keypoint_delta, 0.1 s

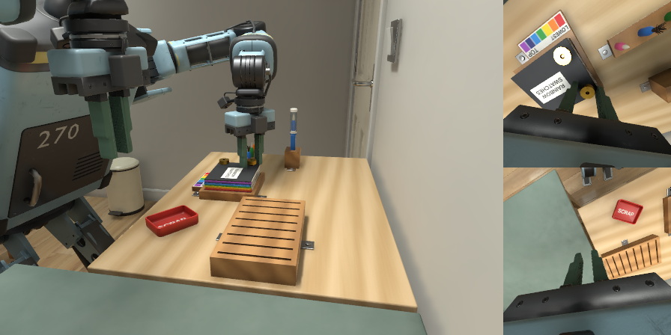R -178 121 438, 0 100 1, 39 -1 92, 17. L -6 263 799, 0 100 0, 82 0 58, 33. Base. Camera 320, -1 33 94, 100 2 0

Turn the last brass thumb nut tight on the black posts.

R500500500 L500501501481500515518500483 B500500500
